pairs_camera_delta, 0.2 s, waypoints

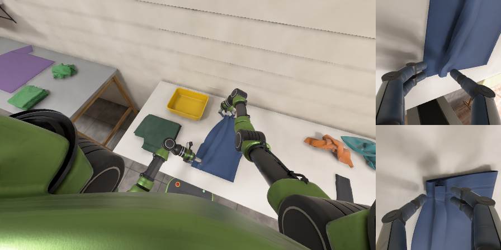R 307 -69 979, 26 54 80, 90 16 -40, 45, tips 0 -31 146, 12 31 147, -12 31 147. L 49 238 807, 44 56 70, 83 4 -55, 45, tips 0 32 145, 12 -30 147, -12 -31 146. Base. Camera 1665, 0 -48 -88

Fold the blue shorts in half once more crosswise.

R: position x=-18 y=-7 z=+0 rotation rx=+1.4 ry=-2.6 rz=+1.4 grip=-1 thumb thumb_x=+0 thumb_y=+0 thumb_z=+0 index index_x=+0 index_y=+1 index_z=+0 middle middle_x=+0 middle_y=+1 middle_z=+0 | L: position x=-22 y=-9 z=+0 rotation rx=+1.4 ry=-3.1 rz=+1.7 grip=-1 thumb thumb_x=+0 thumb_y=+1 thumb_z=+0 index index_x=+0 index_y=-1 index_z=+0 middle middle_x=+0 middle_y=+0 middle_z=+0 | base forward=+0 left=+0 turn_left=+0.0
